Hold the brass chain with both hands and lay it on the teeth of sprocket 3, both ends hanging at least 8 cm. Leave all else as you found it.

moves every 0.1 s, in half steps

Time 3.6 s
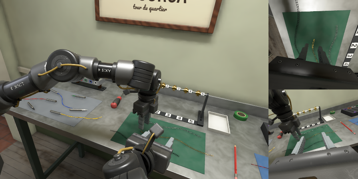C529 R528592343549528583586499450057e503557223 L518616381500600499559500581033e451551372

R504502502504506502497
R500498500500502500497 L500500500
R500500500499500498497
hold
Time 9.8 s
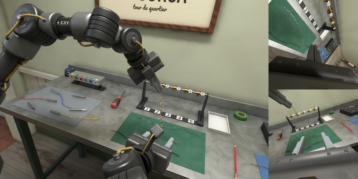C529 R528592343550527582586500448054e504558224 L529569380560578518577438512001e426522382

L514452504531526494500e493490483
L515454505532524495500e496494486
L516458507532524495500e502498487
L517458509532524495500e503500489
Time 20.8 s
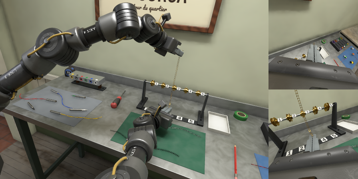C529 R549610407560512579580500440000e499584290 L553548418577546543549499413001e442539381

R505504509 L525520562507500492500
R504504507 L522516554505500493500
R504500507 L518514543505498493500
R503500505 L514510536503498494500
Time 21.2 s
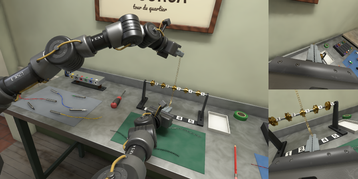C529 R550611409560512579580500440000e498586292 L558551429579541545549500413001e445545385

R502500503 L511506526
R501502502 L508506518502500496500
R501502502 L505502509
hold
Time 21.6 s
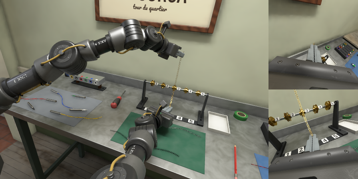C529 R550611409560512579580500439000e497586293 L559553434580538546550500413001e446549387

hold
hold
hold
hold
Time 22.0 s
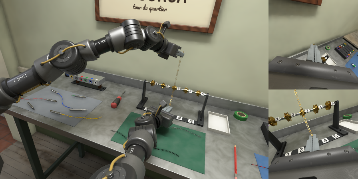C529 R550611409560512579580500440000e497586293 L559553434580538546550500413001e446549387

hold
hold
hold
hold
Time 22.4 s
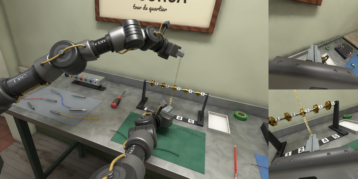C529 R550611409560512579580500440000e497586293 L559553434580538546550500413001e446549387

hold
hold
hold
hold
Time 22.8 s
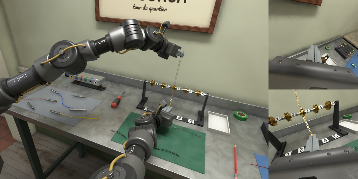C529 R550611409560512579580500440000e497586293 L559553434580538546550500413001e446549387

hold
hold
hold
hold
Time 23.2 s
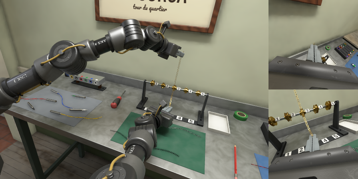C529 R550611409560512579580500440000e497586293 L559553434580538546550500413001e446549387

hold
hold
hold
hold
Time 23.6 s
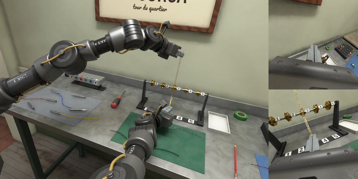C529 R550611409560512579580500440000e497586293 L559553434580538546550500413001e446549387

L503504505
L505510513
L509516520501502497500
L509518527501502495500
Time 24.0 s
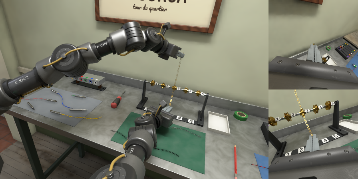C529 R550611409560512579580500440000e497586293 L560554436581537546549500413001e448551387

L509520532501502495500
L509522532501502495500
L514526529
L514528531501502495500e510534513
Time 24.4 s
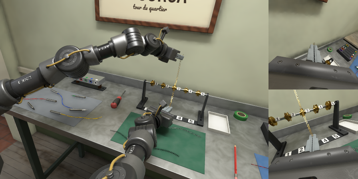C529 R550611409560512579580500440000e497586293 L562559442582534545548499412001e448555391

L513532530e509534516
R501498502 L511534531
R500498504 L509542523
R503498505 L508550514
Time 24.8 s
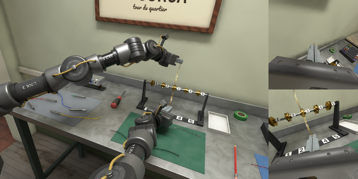C529 R550611410560512579580500440000e497586293 L564566448583533545548499412001e451564392

R502498508 L504556507499500503500
R503496512 L498560501498500508500
R506498518 L495562491495500515500
R511498519 L493562481495500519500
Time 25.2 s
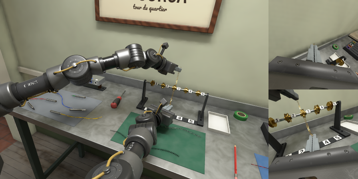C529 R551610412560512579580500440000e495588296 L565578448581538544548500412001e450565396

R509496523 L494558474493500520500
R509494523 L489552474493500520500
R506494522 L490542476494500517500
R506496518 L491530480496500514500
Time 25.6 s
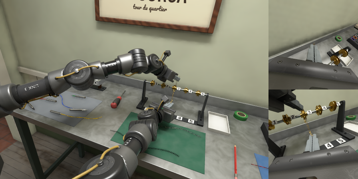C529 R553610417560512579580500440000e490590303 L563589443576550542548502412001e453568392

L495518487498500508500e502500492
Le501498502
hold
hold
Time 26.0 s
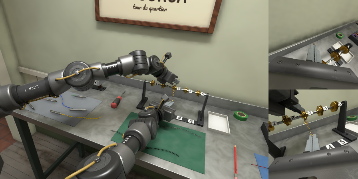C529 R554609418560512579580500440000e489591305 L563591442574553541547503412001e453568391

R500500500
hold
hold
hold
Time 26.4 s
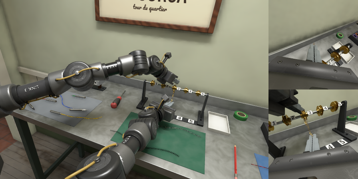C529 R554610418560512579580500439000e488591305 L563591442574553542547503412001e453568391

hold
R500498500500500500533 L499500498500500500517
hold
hold
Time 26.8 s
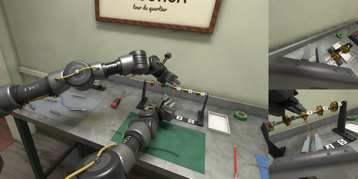C529 R554609418560512579580500439021e488591305 L563591442574553542547503412018e453568391

L500498500
hold
hold
hold
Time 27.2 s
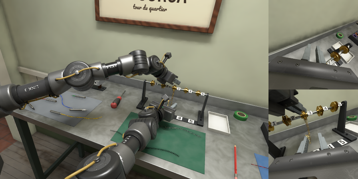C529 R554609418560512579580500439033e488591305 L563591442574553542547503412018e453568391

R495500496 L496488498
R491498489500500500508 L491470496500500500503
R486494480 L483446494
R479492473500500500520 L475432489500500500510
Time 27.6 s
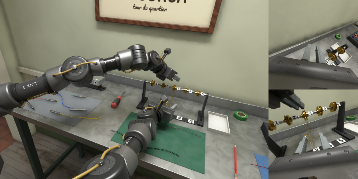C529 R552609416560512579580500439048e491589301 L561584441574553542547503412018e451563392

R474488467 L467420482
R470482460500500500519 L459414478500500500529
R466476453 L448414470
R461468449500500500524e527452440 L438422465501500502540
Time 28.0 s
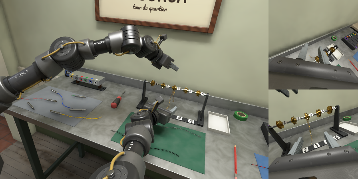C529 R545605407560512579579500439079e498582291 L552568436574552542548503412042e442548396

R462462450 L429434458499500503540e430430539
R466460457500500500517 L425450456498500501540e431440540
R473466465 L431464457498500501534
R479472473498500501507 L438476462500500500532
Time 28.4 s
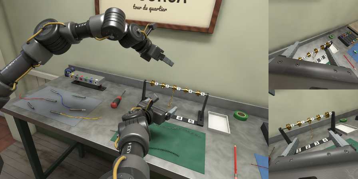C529 R539598399560511579579500439109e502574281 L538558427574553542548503412099e428535403

R486478480 L451484468
R490482487 L463490476
R493490492 L478496485
hold
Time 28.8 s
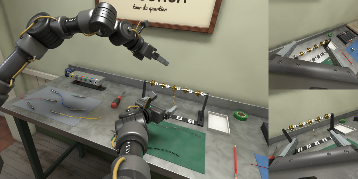C529 R537595396560512579579500439110e502571278 L531556423574552542548503412110e421530406

hold
L500500500
hold
hold
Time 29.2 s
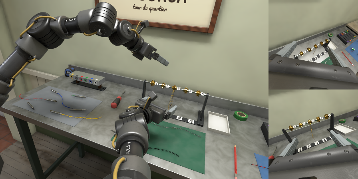C529 R537595396560512579579500439110e502571278 L531556423574553542548503412110e421530406

L500500500
hold
hold
hold
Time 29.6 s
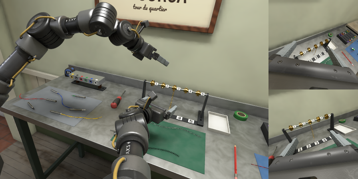C529 R537595396560512579579500439110e502571278 L531556423574553542548503412110e421530406

hold
hold
hold
hold
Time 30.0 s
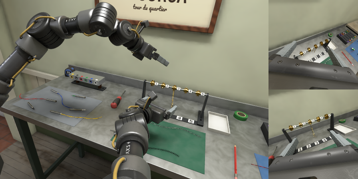C529 R537595396560512579579500439110e502571278 L531556423574553542548503412110e421530406

hold
hold
hold
hold
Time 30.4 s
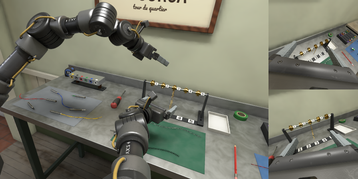C529 R537595396560512579579500439110e502571278 L531556423574553542548503412110e421530406

hold
hold
hold
hold
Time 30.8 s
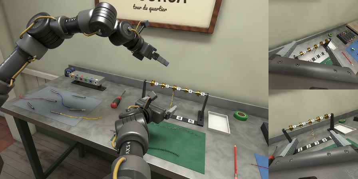C529 R537595396560512579579500439110e502571278 L531556423574553542548503412110e421530406

hold
hold
hold
hold
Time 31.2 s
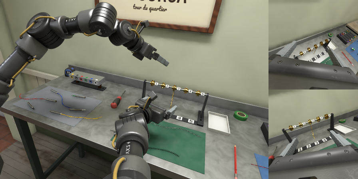C529 R537595396560512579579500439110e502571278 L531556423574553542548503412110e421530406

done
